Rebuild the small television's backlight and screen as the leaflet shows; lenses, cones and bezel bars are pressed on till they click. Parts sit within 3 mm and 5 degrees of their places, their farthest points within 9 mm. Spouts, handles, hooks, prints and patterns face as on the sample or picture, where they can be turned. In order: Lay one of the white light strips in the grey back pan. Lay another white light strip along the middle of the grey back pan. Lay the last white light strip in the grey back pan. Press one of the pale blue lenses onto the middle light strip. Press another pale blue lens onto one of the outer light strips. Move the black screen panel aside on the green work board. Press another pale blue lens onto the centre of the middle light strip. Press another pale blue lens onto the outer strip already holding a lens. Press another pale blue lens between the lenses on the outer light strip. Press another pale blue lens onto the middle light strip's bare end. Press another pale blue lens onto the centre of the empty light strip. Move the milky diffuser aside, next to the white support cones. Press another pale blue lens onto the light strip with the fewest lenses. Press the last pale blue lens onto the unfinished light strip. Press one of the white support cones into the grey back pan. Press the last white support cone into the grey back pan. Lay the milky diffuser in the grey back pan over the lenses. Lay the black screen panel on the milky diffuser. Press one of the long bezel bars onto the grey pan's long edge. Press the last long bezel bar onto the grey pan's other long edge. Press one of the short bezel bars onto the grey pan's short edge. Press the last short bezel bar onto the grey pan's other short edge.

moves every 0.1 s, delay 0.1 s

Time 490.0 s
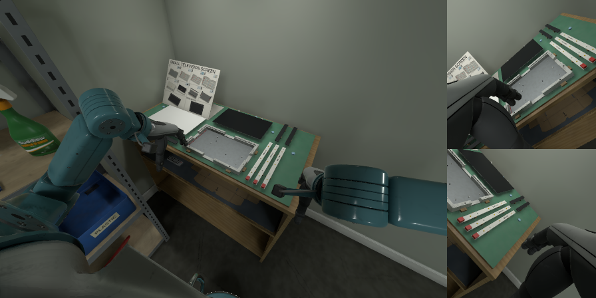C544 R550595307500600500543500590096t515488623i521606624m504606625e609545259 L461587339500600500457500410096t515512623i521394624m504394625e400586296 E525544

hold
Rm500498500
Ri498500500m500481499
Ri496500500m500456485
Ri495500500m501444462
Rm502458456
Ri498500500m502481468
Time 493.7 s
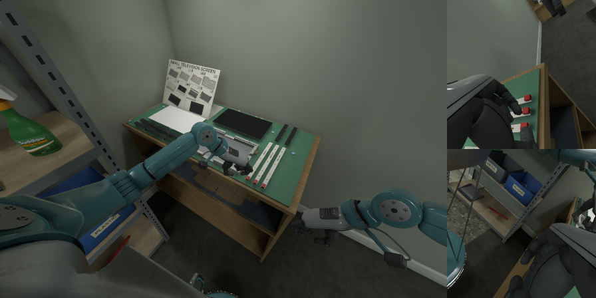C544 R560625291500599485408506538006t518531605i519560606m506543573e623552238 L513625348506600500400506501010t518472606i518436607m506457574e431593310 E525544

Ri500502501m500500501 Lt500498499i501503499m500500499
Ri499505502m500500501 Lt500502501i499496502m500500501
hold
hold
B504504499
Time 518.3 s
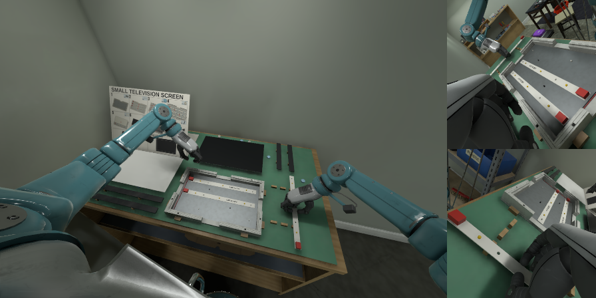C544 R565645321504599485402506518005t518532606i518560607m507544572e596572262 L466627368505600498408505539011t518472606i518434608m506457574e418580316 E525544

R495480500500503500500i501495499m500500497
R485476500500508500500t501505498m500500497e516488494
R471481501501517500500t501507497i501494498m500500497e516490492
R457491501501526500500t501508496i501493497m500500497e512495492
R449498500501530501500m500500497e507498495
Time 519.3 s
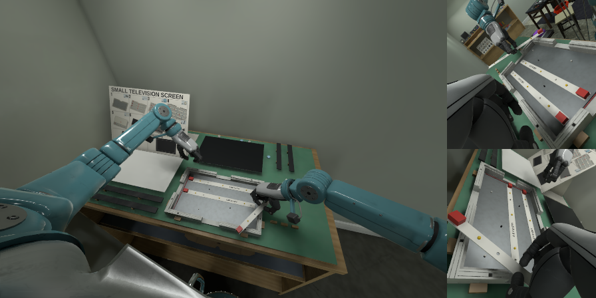C544 R528636321493599489438504578005t518532607i518560608m507544564e597575259 L466627368505600498408505539011t518472606i518434608m506457574e418580316 E525544

R445500502503534501500m500501499
R444500502503534501500
R445500501502533500500
R447500501502532500500
R453503500502529500500e436512505
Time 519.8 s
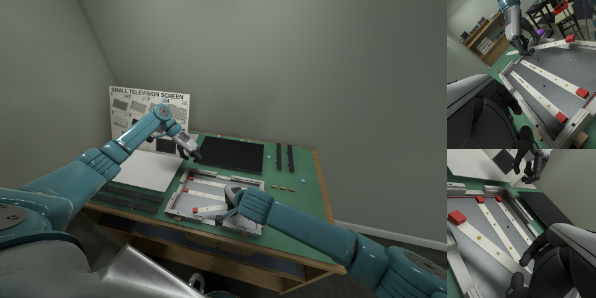C544 R496636322487599499498500600005t518532607i518560608m507545563e568589262 L466627368505600498408505539011t518472606i518434608m506457574e418580316 E525544

R467509500501520500500
R483515500501511500500
R494519499
R499518499
R500511500
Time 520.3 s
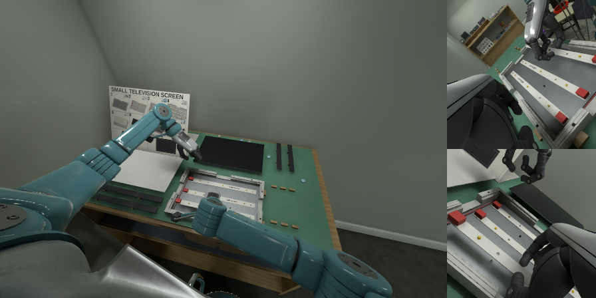C544 R486642322487599503517499598005t518532607i518560608m507545563e553592261 L466627368505600498408505539011t518472606i518434608m506457574e418580316 E525544

hold
hold
R501501501
R501502501499501501500
R501502501
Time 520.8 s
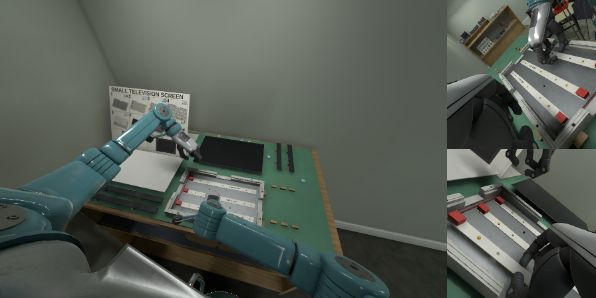C544 R487644322487599503518499598005t518532607i518560608m507545563e553593261 L466627368505600498408505539011t518472606i518434608m506457574e418580316 E525544

R500502500
R500502500
R500502500
R500502500
R500503500500500501500
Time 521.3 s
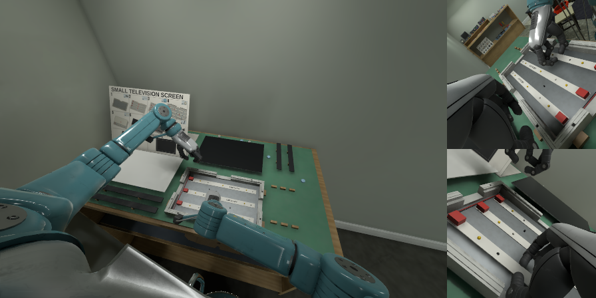C544 R487645322486599503518500598005t518532607i518560608m507545563e553593261 L466627368505600498408505539011t518472606i518434608m506457574e418580316 E525544

R500503500
R500503500
hold
hold
R500500500t500506497i501494497 L512499501500497500500
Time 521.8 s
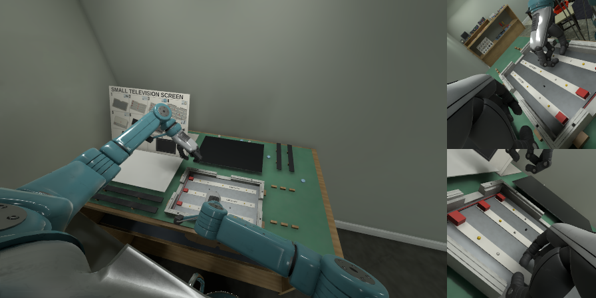C544 R486646322486599503518500598005t518532607i518560608m507545563e553593260 L466627368505600498408505539011t518472606i518434608m506457574e418580316 E525544

Rt500502499i500498499 L526499503500492500500
R501499500t500499500i500501500 L542498504500487500500
R501497500t500498500 L551497505500484500500
R500489500t500497500i500502500 L556497505500482500500
R500480500t500497500i500503500 L555497505501482500500
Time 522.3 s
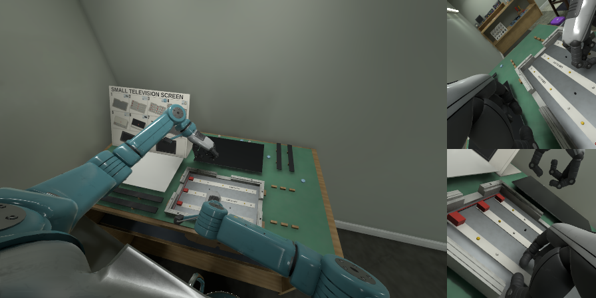C544 R487644322486599503518500598007t518530607i518561608m507545563e554593261 L488626370505600498401505516011t518472606i518434608m506457574e427583317 E525544

R500471500t500496500i499506500m500499505e506491508 L544497504501486499500
R500465500t500498500m500498507e506489510 L530498502500490499500
R499469500m500499508e504489509 L515499501
R499478500m500500506e503489509
R500488500m500500505e503492506
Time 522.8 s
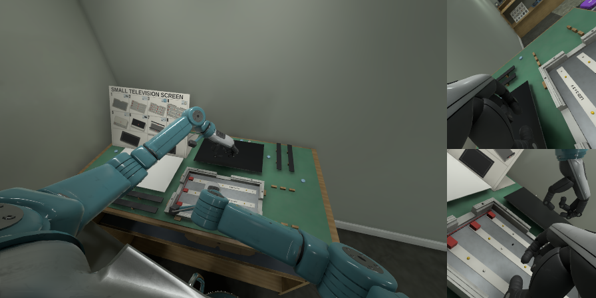C544 R487630322485599503518500598013t518527607i517567608m507543571e556588265 L502625371505600499400505501011t518472606i518434608m506457574e434585318 E525544

R500496500
hold
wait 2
B501500500
B509502500
B523506501
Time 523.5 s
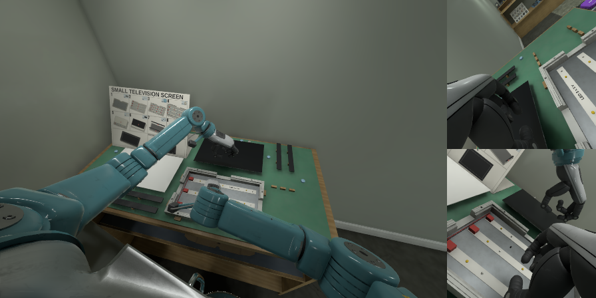C544 R487628323486599503518500598013t518527607i517567608m507543574e556587266 L502625372506600500400506501011t518472606i518434608m506457574e434585318 E525544

B538509501
B548511501
B550512501
B546511501
B535508500
